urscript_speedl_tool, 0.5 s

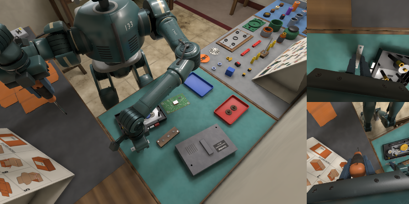R -381 426 343, -1 100 3, 91 0 41, 32. L -90 660 244, 0 100 0, -45 0 89, 13. Base. Camera 676, -4 83 56, 100 5 0

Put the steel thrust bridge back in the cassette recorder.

speedl(in_tool([0.000, 0.000, 0.000, 0.00, 0.00, 0.00]), a=5) # right
rq_move(254) # right
speedl(in_tool([-0.030, 0.042, -0.121, 0.00, 0.00, 0.00]), a=5) # left
rq_move(254) # left
set_base([0.000, 0.000, 0.000])
